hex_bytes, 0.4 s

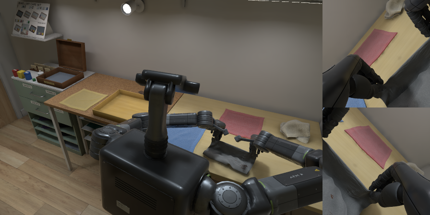R 449 782 814, 9 99 13, 29 -15 95, 0, tips 15 39 125, 23 51 126, 4 49 126, -12 47 122, -28 49 110. L 296 770 908, 8 99 13, -72 14 -67, 0, tips 15 -39 125, 22 -49 125, 3 -48 125, -13 -47 122, -28 -49 109. Base. Camera 1602, 0 54 84, 100 1 0

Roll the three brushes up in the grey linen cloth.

8267507747497D5804FFF8008008008008008008008008008008008008008008008378CD7548BB7CE802FFF800800800800800800800800800800800800800800800800800800
